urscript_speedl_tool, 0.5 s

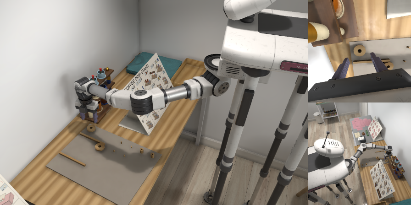R -329 1034 1107, 0 100 0, 94 0 -34, 64. Base. Camera 1126, 1 64 77, 100 -1 0

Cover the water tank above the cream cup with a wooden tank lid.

speedl(in_tool([0.001, -0.002, 0.116, 0.00, 0.00, 0.00]), a=5)
rq_move(107)
set_base([0.000, 0.000, 0.000])
